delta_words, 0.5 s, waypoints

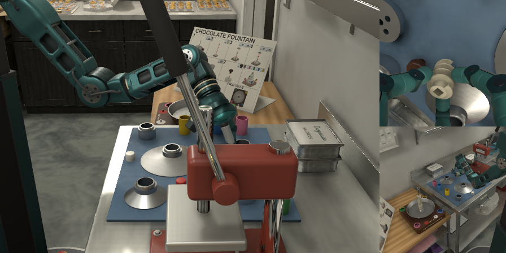R 87 508 920, 24 97 -3, -38 13 92, 27, tips 0 -23 152, 18 10 152, -19 11 153. Base. Camera 1458, 0 43 90, 100 0 0

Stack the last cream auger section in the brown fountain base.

R left 18 up 40 away 117 ccw 17 close 15t500508497i490494496m511493495
